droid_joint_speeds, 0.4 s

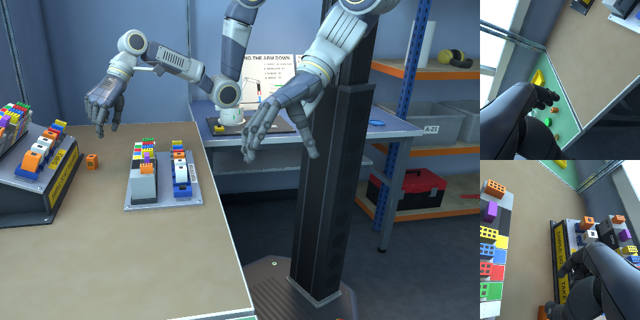R joints 20 17 -12 98 23 -82 -45, 512 -218 926, 11 -14 -98, 79 61 0, 24, tips 15 20 124, 15 74 125, 7 43 74, -10 41 66, -21 39 60. L joints -81 30 116 142 0 -93 -77, 341 280 1004, 15 36 -92, -92 38 0, 96, tips 15 12 123, 21 -106 124, 4 -106 125, -13 -107 122, -28 -104 102. Torso joints 658. Base. Camera 727 716 1244, -52 -75 -40, -83 56 3

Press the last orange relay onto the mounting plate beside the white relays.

[0.25, 0.31, 0.07, -0.63, 0.45, -0.03, -1.02, 0.75, 0.000, 0.000, 0.000, 0.000, 0.000, 0.000, 0.000, 0.000, 0.000, 0.000, 0.000, 0.000, 0.000, 0.000, 0.000, 0.00, 0.00, 0.00, 0.00, 0.00, 0.00, 0.00, 0.00, 0.000, 0.000, 0.000, 0.000, 0.000, 0.000, 0.000, 0.000, 0.000, 0.000, 0.000, 0.000, 0.000, 0.000, 0.000, 0.000, 0.000, 0.000, 0.000]
